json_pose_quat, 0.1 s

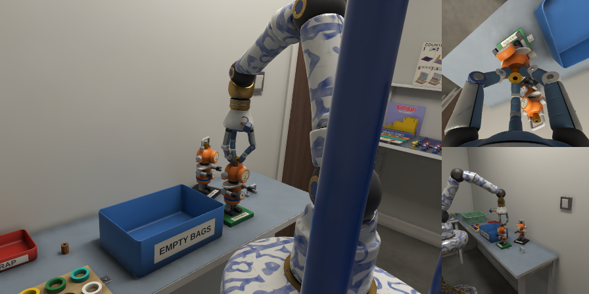R 520 -62 1001, 0 0 -100, 70 71 0, 19, tips 0 -17 146, 15 8 146, -15 10 146. Base. Camera -282 422 1305, 85 -45 -28, -46 -89 6
{"arm": {"position": [0.520, -0.062, 1.001], "rotation": [0.001, 0.381, 0.925, -0.001], "gripper": 0.019, "thumb": [0.000, -0.017, 0.146], "index": [0.015, 0.008, 0.146], "middle": [-0.015, 0.010, 0.146]}, "base": [0.000, 0.000, 0.000]}

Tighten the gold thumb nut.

{"arm": {"position": [0.521, -0.063, 1.002], "rotation": [0.000, 0.600, 0.800, -0.001], "gripper": 0.004, "thumb": [0.000, -0.007, 0.141], "index": [0.000, 0.002, 0.138], "middle": [-0.002, 0.000, 0.139]}}
